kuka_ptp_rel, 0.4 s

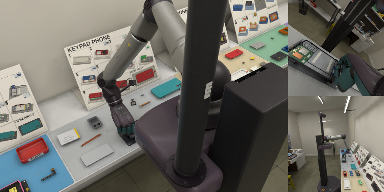R joints 16 84 34 86 143 -63 34, 386 62 19, -2 -1 -100, -100 0 2, 0, tips 18 40 105, 19 54 106, 7 43 69, -9 40 61, -21 39 56. Torso joints 877. Base. Camera -321 424 904, 64 -40 -66, -55 -84 -2

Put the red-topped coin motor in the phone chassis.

PTP_REL {A1 0.93, A2 -3.13, A3 0.46, A4 2.66, A5 -0.95, A6 -1.73, A7 -1.68}
GRIP(1.2)
SET_thumb({thumb_x 0.0, thumb_y -2.2, thumb_z 0.7})
SET_index({index_x -0.5, index_y 2.1, index_z 0.5})
SET_middle({middle_x -1.0, middle_y 0.1, middle_z 2.8})
SET_ring({ring_x 0.1, ring_y -0.1, ring_z 2.2})
SET_little({little_x -0.1, little_y 0.0, little_z 1.4})
